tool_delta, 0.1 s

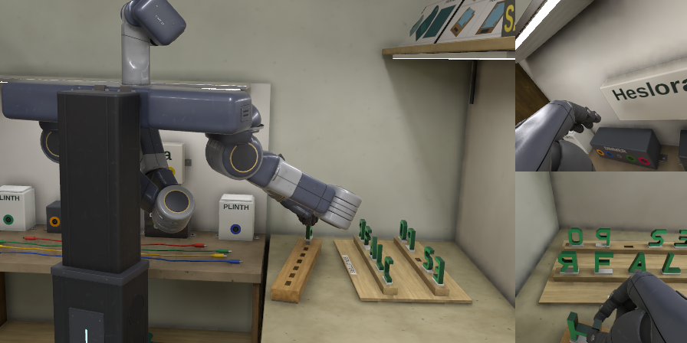R 164 474 1707, 17 82 54, 96 -1 -29, 1, tips 16 36 125, 16 59 126, 6 44 67, -10 41 59, -22 41 54. L -372 281 1706, -9 92 38, 58 36 -74, 96, tips 15 12 123, 21 -106 124, 4 -106 125, -13 -107 122, -28 -104 102. Base. Camera 1462, 1 19 98, 100 -3 0

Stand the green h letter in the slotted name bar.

R502500499500500500502t500498500i500502500m500500500r500500500l500500500 L500500500 B500500500
